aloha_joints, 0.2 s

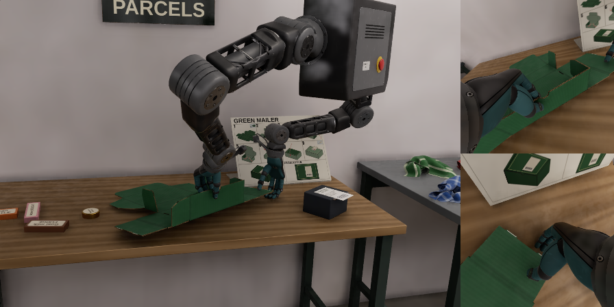R joints 10 37 -60 111 28 -81 155, 306 -87 37, 5 64 -77, -7 -77 -64, 52, tips 15 14 124, 21 80 125, 4 80 125, -12 81 121. L joints 15 77 -74 128 -8 -30 88, 303 221 108, -3 -24 -97, -97 26 -3, 0, tips 16 -39 123, 21 -51 126, 6 -50 124, -12 -48 121. Torso joints 498. Base. Camera -553 1281 597, 58 -78 -25, -80 -60 3
[0.255, 1.351, -1.286, 2.233, -0.143, -0.518, 1.536, 0.00, 0.016, -0.039, 0.123, 0.021, -0.051, 0.126, 0.006, -0.050, 0.124, -0.012, -0.048, 0.121, 0.179, 0.643, -1.049, 1.931, 0.494, -1.411, 2.703, 0.54, 0.015, 0.014, 0.124, 0.021, 0.080, 0.125, 0.004, 0.080, 0.125, -0.012, 0.081, 0.121, 0.498, 0.000, 0.000, 0.000]

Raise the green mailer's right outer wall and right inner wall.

[0.255, 1.349, -1.287, 2.233, -0.141, -0.521, 1.535, 0.00, 0.017, -0.071, 0.106, 0.018, -0.028, 0.113, 0.005, -0.041, 0.119, -0.011, -0.042, 0.118, 0.198, 0.571, -1.066, 1.895, 0.463, -1.444, 2.714, 0.54, 0.015, 0.014, 0.124, 0.021, 0.080, 0.125, 0.004, 0.081, 0.125, -0.012, 0.081, 0.121, 0.499, 0.000, 0.000, 0.000]
